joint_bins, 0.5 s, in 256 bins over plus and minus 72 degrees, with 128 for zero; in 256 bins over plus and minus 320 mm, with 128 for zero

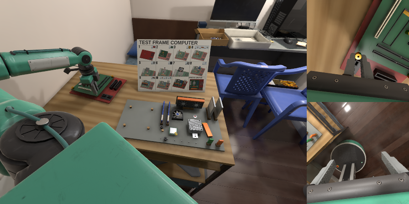R joints 113 56 -91 124 -70 97 -111, 441 -235 284, 0 0 -100, 0 -100 0, 110. L joints 71 107 -88 105 91 -74 127, 336 670 64, 0 0 -100, 78 62 0, 14. Torso joints 607. Base. Head 40 47. Camera 114 52 577, 52 44 -73, 64 -77 0

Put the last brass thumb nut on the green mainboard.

128 128 128 128 128 128 128 255 127 127 127 127 128 130 129 0 128 128 128 128 128 128
